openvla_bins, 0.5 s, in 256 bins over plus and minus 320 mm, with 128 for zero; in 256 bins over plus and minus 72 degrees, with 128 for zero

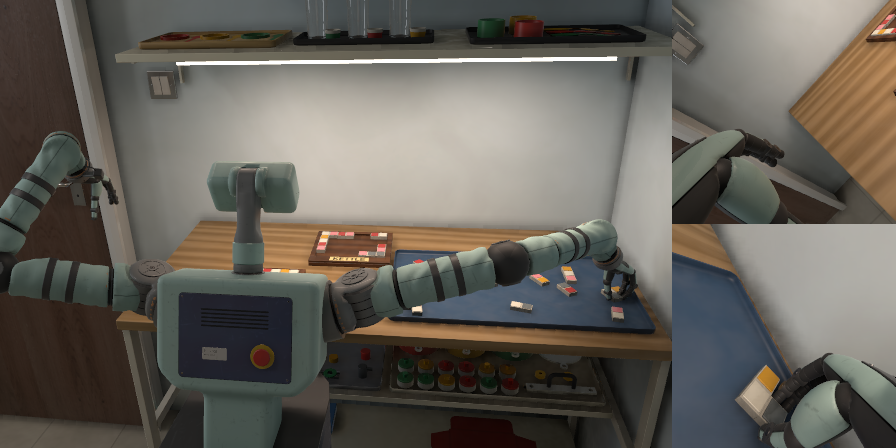R 684 173 1458, 3 91 42, 97 -13 22, 21, tips 13 23 105, 18 56 106, 4 56 105. L -567 -38 1462, 4 91 41, -14 41 -90, 81, tips 13 10 103, 18 -89 104, 3 -90 105. Base. Camera 1643, -3 -91 -41

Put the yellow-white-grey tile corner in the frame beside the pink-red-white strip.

120 117 131 128 129 130 17 128 130 128 128 127 128 128 127 128 128 128 128 128 128 128 255 128 128 128 128 128 128 128 128 128 128 128 128
